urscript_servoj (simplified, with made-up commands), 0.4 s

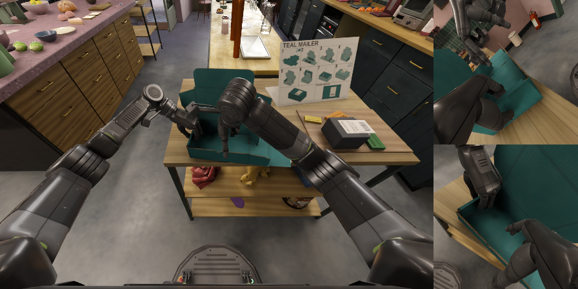R joints 59 14 -52 106 39 -112 59, 443 -26 970, -24 -1 -97, 97 5 -24, 96, tips 15 -12 123, 23 106 124, 6 106 125, -10 40 66, -21 38 61. L joints 62 23 -52 58 101 -84 -82, 535 92 896, 0 -21 -98, 26 95 -20, 4, tips 15 -33 124, 23 -53 124, 8 -51 123, -10 -44 55, -22 -42 51. Torso joints 313. Base. Head 0 49. Camera 83 0 1400, 64 0 -77, 0 -100 0
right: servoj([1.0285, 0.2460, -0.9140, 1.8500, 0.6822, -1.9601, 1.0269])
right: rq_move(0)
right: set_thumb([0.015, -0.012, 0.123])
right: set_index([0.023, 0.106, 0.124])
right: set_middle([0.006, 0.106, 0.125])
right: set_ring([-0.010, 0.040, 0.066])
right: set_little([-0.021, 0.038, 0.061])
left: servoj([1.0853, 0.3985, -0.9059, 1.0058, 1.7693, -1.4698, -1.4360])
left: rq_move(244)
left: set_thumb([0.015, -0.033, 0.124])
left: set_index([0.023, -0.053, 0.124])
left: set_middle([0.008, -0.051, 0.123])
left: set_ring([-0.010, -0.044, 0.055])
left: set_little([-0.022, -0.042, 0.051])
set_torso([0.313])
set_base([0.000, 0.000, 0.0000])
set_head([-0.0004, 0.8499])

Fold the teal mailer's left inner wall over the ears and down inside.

right: servoj([1.0296, 0.2453, -0.9136, 1.8441, 0.6828, -1.9573, 1.0237])
right: rq_move(1)
right: set_thumb([0.015, -0.012, 0.124])
right: set_index([0.023, 0.106, 0.125])
right: set_little([-0.021, 0.039, 0.060])
left: servoj([1.0788, 0.3798, -0.9084, 0.9603, 1.7686, -1.4726, -1.4613])
left: rq_move(254)
left: set_thumb([0.014, -0.052, 0.117])
left: set_index([0.022, -0.049, 0.122])
left: set_middle([0.005, -0.041, 0.116])
left: set_ring([-0.010, -0.043, 0.056])
set_base([0.000, 0.000, -0.0002])
set_head([0.0024, 0.8485])
